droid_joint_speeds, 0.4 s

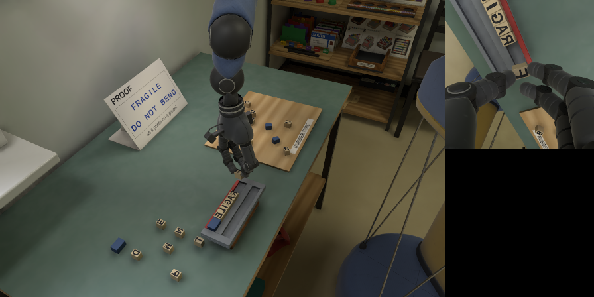R joints 107 30 -118 113 -63 12 -124, 669 -82 119, -10 9 -99, 42 -90 -12, 9, tips 0 -17 177, 15 19 179, -15 11 175. Torso joints 665. Camera 782 595 797, -7 -75 -66, -99 14 -4

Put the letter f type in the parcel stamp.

[-0.02, -0.12, -0.01, -0.12, 0.00, 0.05, -0.29, 1.00, 0.000, 0.000, 0.000, 0.000, 0.000, 0.000, 0.000, 0.000, 0.000, 0.000]
